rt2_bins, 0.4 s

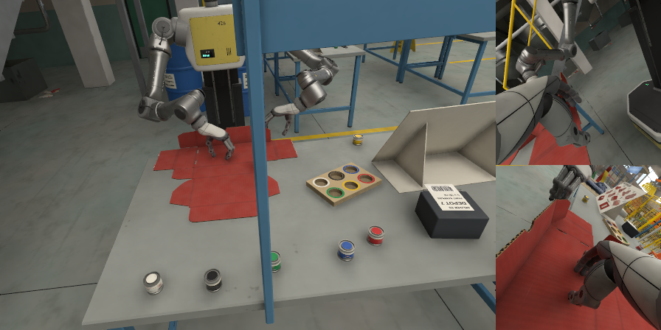R 585 -20 818, 1 -1 -100, 25 97 0, 40, tips 14 22 134, 24 77 134, 6 79 135, -11 81 131. L 464 228 841, -6 -29 -96, 16 94 -29, 64, tips 12 -11 134, 25 -90 136, 7 -91 135, -11 -91 131. Base. Camera 1621 50 1409, -84 3 -54, 8 99 -8

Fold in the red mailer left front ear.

0 128 128 128 128 128 128 160 128 130 128 128 128 128 128 128 128 128 128 128 162 89 140 143 125 136 99 128 128 128 128 128 128 128 128 128 128 128 128 128 128 128
